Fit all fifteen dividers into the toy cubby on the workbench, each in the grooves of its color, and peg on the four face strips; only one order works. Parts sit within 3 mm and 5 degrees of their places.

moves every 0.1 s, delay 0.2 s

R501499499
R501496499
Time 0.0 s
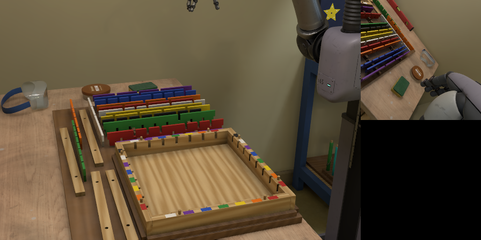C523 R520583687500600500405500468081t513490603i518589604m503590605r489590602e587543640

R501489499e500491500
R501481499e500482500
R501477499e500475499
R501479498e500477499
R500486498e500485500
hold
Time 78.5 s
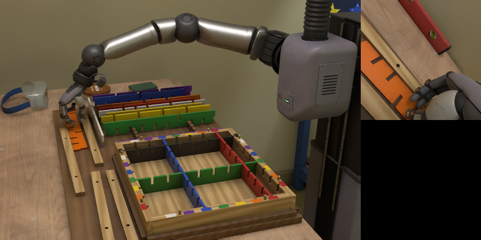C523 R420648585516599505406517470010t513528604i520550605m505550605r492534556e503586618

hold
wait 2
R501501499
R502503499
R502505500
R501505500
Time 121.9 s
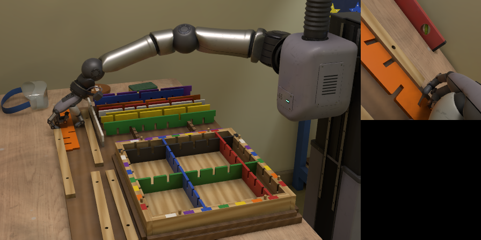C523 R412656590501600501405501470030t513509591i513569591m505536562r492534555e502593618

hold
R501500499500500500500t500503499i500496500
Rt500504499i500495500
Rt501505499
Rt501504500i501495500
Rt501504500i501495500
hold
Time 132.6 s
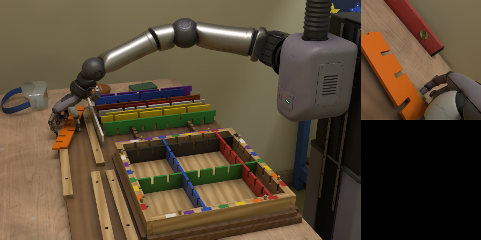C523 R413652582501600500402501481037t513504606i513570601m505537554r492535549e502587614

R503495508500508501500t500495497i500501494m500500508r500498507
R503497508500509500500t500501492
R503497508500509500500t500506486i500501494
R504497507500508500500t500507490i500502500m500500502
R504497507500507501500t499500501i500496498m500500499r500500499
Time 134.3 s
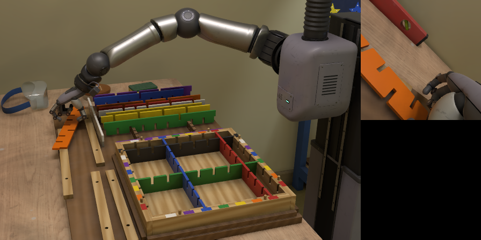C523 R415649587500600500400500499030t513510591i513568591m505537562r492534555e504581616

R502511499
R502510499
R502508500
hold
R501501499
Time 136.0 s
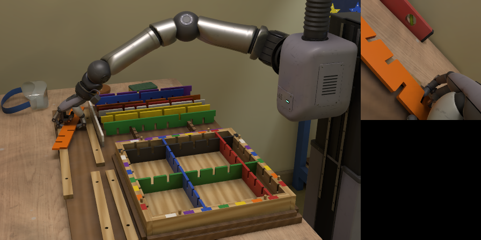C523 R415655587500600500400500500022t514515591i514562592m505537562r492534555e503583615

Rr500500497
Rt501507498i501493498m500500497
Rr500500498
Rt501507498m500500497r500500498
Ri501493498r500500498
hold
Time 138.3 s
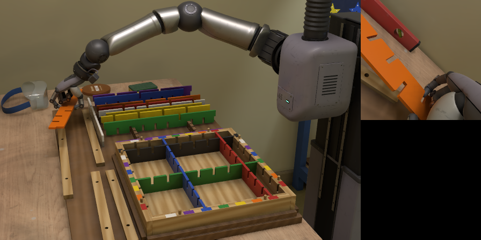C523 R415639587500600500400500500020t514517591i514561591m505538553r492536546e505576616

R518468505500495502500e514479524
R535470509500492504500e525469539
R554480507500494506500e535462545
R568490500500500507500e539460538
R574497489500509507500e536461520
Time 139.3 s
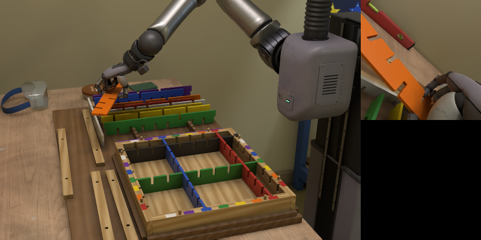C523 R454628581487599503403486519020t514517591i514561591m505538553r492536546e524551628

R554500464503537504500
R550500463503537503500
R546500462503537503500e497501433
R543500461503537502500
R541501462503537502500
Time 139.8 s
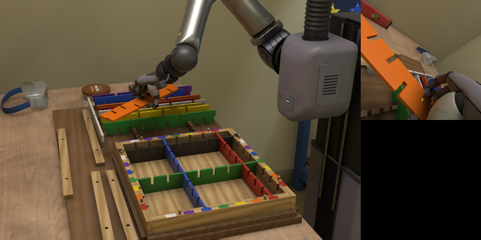C523 R476628567484598514426479564020t514517591i514561591m505538553r492536546e524545601

R539502463503536501500
R534509467502531501500e505516447
R528517473502525500500e505518454
R518523483501516500500
R509524491500509500500
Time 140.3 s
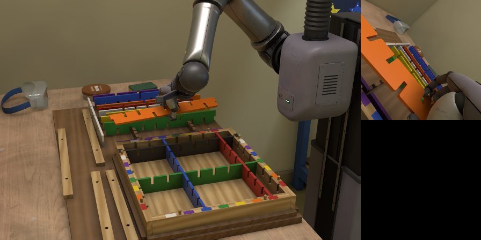C523 R491631553491597524466475591020t514517591i514561591m505538553r492536546e525551578

R503517497
R501509500
hold
hold
hold
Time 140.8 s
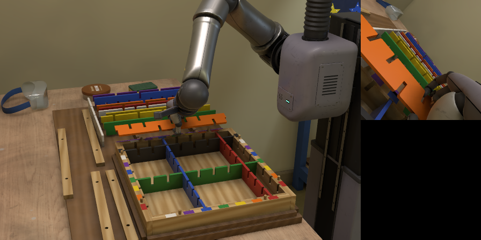C523 R493637550493597524473475593020t514517591i514561591m505538553r492536546e524555572

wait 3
R500500500
hold
hold
R500504500
R501509501
R501512501
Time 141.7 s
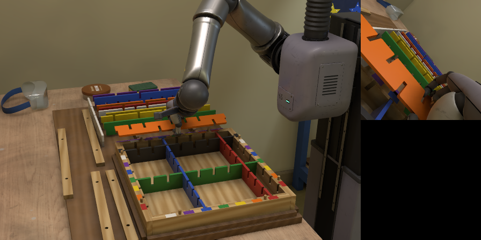C523 R493638550493597524473475593020t514517591i514561591m505538553r492536546e524555572

R501512500
R500510500
R500508500
hold
R501502500
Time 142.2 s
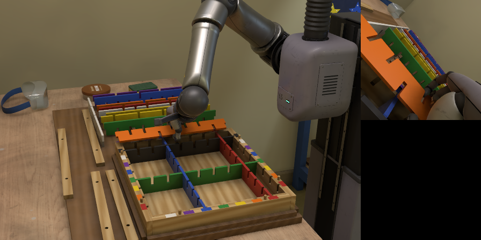C523 R493642551493597524473475593020t514517591i514561591m505538553r492536546e523558570

hold
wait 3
Rt500502499i501496499m500499502r500500502
Rt499497500i500503500m500500505r500498506
Rt498493500i499508500m500498507
Rt498493500i499508500m500499507r500499505
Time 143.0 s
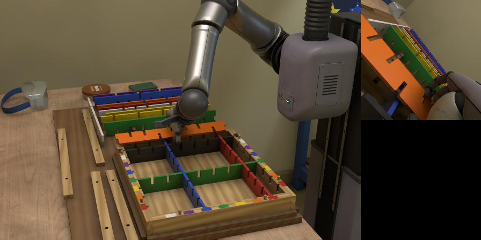C523 R493643551493597524473475593020t514517591i514561591m505537554r492536548e523558570

Rt498494500i499506500m500500505r500500504
Rt500495500i500502500
hold
hold
hold
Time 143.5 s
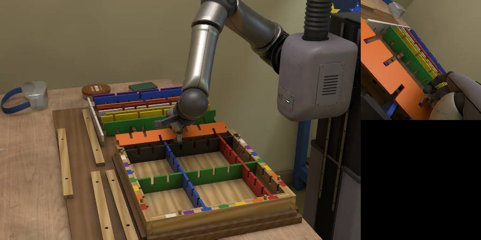C523 R493643551493597524473475593031t512509591i513570591m505537562r492534555e523558570

R501494499e499498504
R501487499
R500480499t501500500
R500477500500500500500t501502500
R501477500
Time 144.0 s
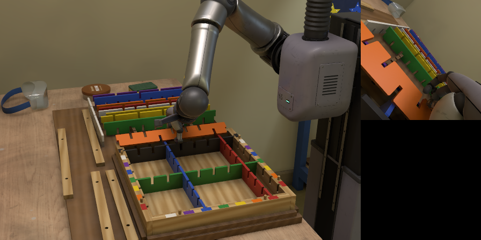C523 R493641551493597524473475593033t512507591i513570591m505537563r492534555e523556572

R501477500
R501478500
R501480500e503492507
R500486500
hold
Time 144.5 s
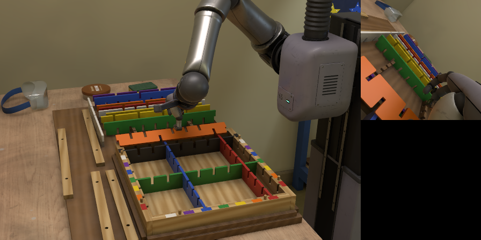C523 R493631551493597524473475593031t513509591i513570591m505537563r492534555e526551575

hold
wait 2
Ri500500501
Rt501497506i500505508m499500510
Rt502490511i502512512m499509527
Rt501484511i503514511m499533539
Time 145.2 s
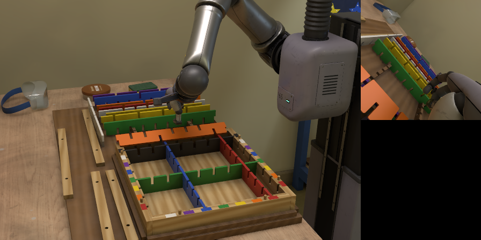C523 R493629551493597524473475593031t513509591i513570592m505537563r492534555e526551575

Rt500485507i505513505m501550531
Rt500490502i504506501m501539515
Rt498496500i504503500m501524502
Rt498498500m500510500
hold
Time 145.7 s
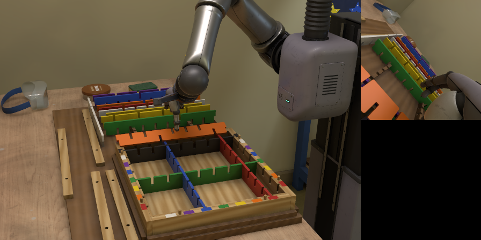C523 R493629551493597524473475593081t514491604i518588604m505582606r492534555e526551575

Rm500502500
R501497500498500500500t500509502i500492501m500491500
R500492502494500498500t500514502i500488501m500488500
R498489504487500496500t500512501i500489500m500489500e506484521
R495491508479500494500m500489500e504481536
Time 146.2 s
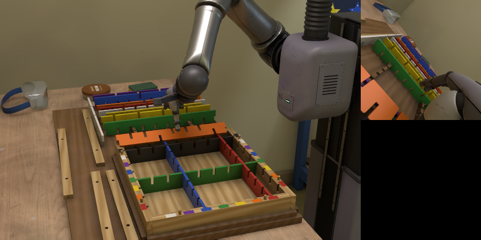C523 R493629551493597523473476593078t513493604i520583606m505584606r492534555e526550577

R494495510472500492500t500504499i500494499m500488500e498484551
R493498511468500490500t500503499i500490500m500488500e491491564
R493499511466500490500t500508499i500489500m500488500e489498570
R493500511466501490500t500509500i500489500m500487500e489506571
R493501511466501490500t500509500i500488500m500487500
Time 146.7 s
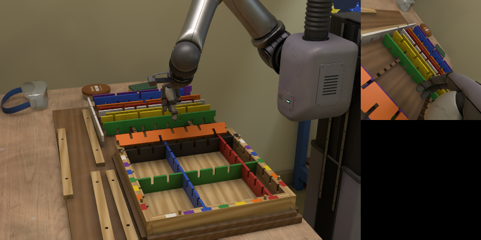C523 R491626553504599488472512595049t513506605i520568606m505566606r492534555e525544598

R493501510466500490500t500510500i500488500m500494500
R493502510466500490500t500511499i500494499m500496499
R493502510466500490500t500512499i500496499e496535566
R494505510467500490500t500503499i500497499m500496499e497542562
R494508509468500490500t500501500i500499500m500499500
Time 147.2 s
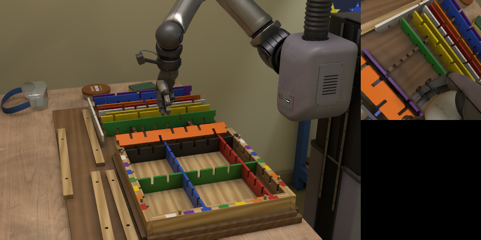C523 R488626556517580442478561576020t513521605i520553605m505553605r492534555e522553627

R495513506473500492500i500501500
R497519504482501495500t500505499i500499500m500499499r500500499
R499519501491500497500t500501500i500501500m501500500r500500501
R500513500497500499500t500504499i500499500m500498499r499500500
Rt500501501i500500501m500501501r500500501
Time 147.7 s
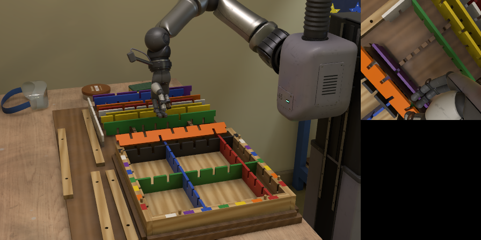C523 R486630559524549416487587547013t513525604i520552605m505551605r492534555e522568643

Rt500501500i500500501m499500500
Rt500505499i500497499m500498499r500500498
Rt500500501i500500499m500501500r500499500
Rt500499501r500500501
Ri500502501r500500501
R501499498
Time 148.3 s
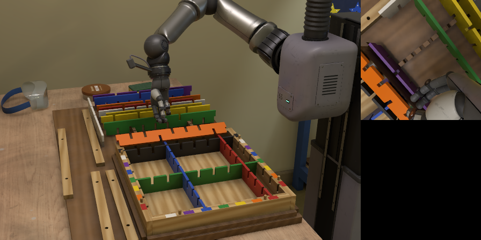C523 R486633559524547415487588545011t513527605i520551605m505551605r492534556e521568643

hold
hold
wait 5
R501505496
R502510493
R503514490
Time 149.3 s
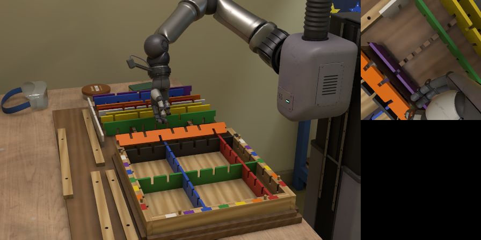C523 R486633559524547415487588546012t513527605i520552606m505552605r492534556e521568643

R503513490
R503510490
R504507490
R504505490
R504504490
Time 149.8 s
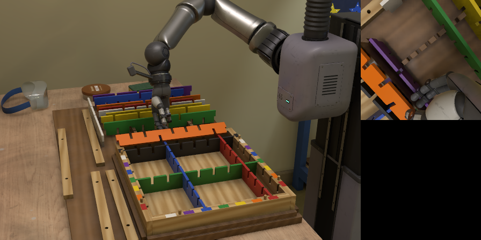C523 R486638555524547415487588546012t513527605i520552606m505552605r492534556e518568639

R503502492
hold
hold
hold
Rt500506500i500495500m500497501
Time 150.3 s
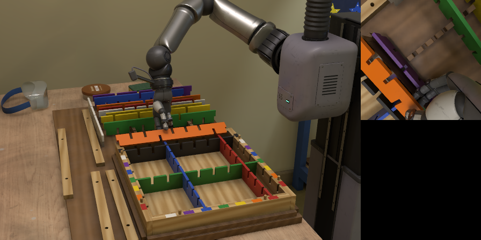C523 R487639552524547415487588546012t513527605i520552606m505551605r492534556e517568637

Ri500494500m500496501
Rt500506499i500494499m500495500
Rt500506500i500493500m500494500
Rt500503499i500498499m500499499
Rt501507497i499497498m500498498r500500499
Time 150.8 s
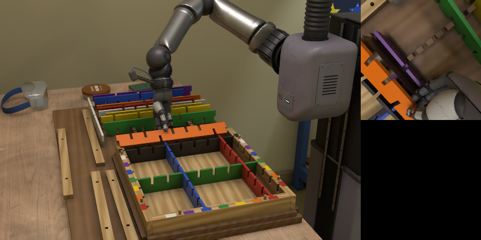C523 R487639552524547415487588546004t513531605i520547606m505548606r492534556e517568637

Rt501512495i498496497m500496497r500500497
Rt501513495i498494497m500495497
hold
Rr500500498
Rr500500498
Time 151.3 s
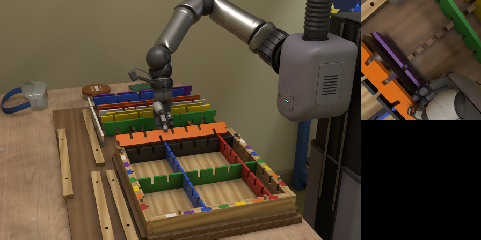C523 R487639552524547415487588546002t513533604i520547605m505547605r492534553e517568637

hold
Rr500500498
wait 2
R501494500i499494498r500501498e501502504
R501487500
R501482499
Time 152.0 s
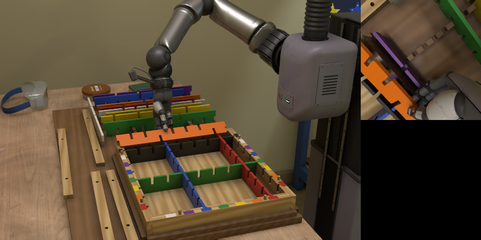C523 R487639552524547415487588546002t513533604i520547605m505547605r492534549e517568637

R500480499
R500479499t502511496r500501499
R500479499503500501500
R501481499510500503500
R502483497518500506500
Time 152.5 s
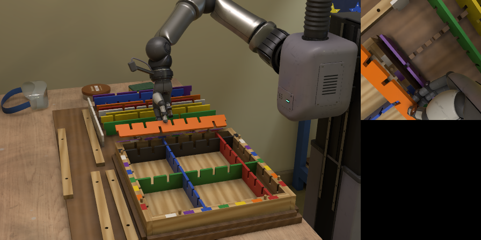C523 R487631552524548416487588546002t513533604i520547605m505547605r492536547e519566638

R502487496526500508500e503467462
R502490496531500509500
R501492496533500510500
R501493496534500511500
R502493495534500511500
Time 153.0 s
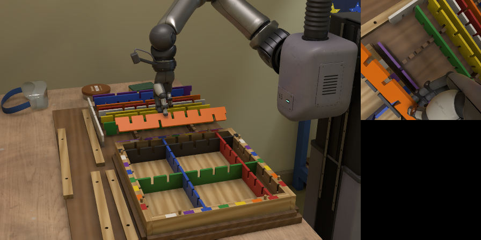C523 R487627552518577438479564574002t513533604i520547605m505547605r492536547e521552622

R503494495534500510500e509483436
R503494494533500510500e509491438
R502495495531499509500e509497442
R502497496526499508500e509500452
R501498497519500506500
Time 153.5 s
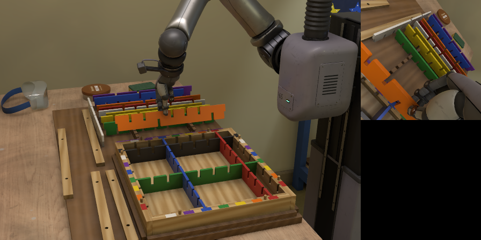C523 R487625552505598482473518594002t513533604i520547605m505547605r492536547e524545596

R501499498511500504500
R501499499
hold
hold
hold
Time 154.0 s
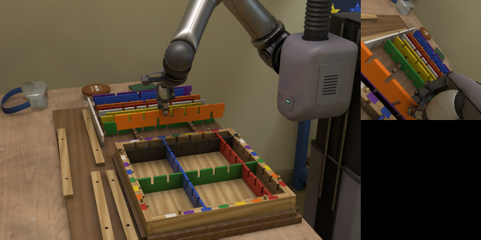C523 R487625551500600500472500596002t513533604i520547605m505547605r492536547e526545586

hold
Rt502517494i498491497m499492497
Rt503519492i498490496m499491496
hold
hold
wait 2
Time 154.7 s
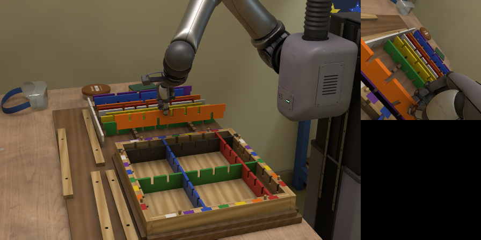C523 R487625551500600500472500596001t513533604i520546605m505547605r492536547e526545586

hold
R501500501
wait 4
Ri498490496r500498502
hold
hold
Rr500498502
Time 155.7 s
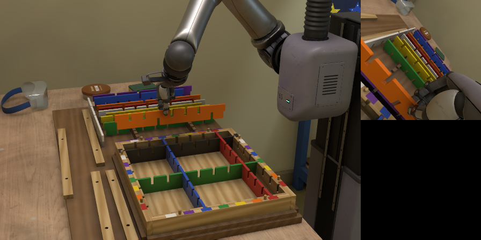C523 R488625552500600500472500596001t513533604i520546605m505547605r492535548e526545587

hold
Rr500498501
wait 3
B500504500
B500515500
R501499498 B499530500
B498545500
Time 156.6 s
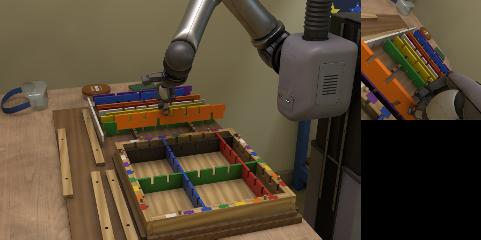C523 R488625551500600499472500596001t513533604i520546605m505547605r492532551e527545584

B498554499
B499558499
B499554500
B499546500
B499533500
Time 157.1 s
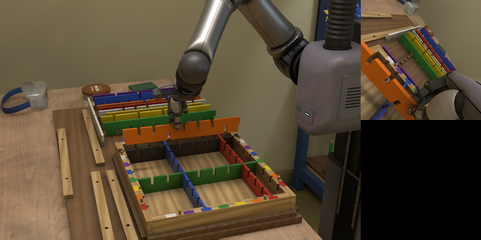C523 R497625523500600500472500596001t513533604i520546605m505547605r492532551e535545559

B499518500
hold
hold
hold
hold
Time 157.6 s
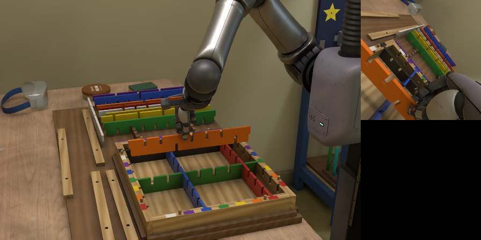C523 R499625515500600500472500596001t513533604i520546605m505547605r492532551e538545550

hold
hold
hold
R501499499
R505500489501500500500
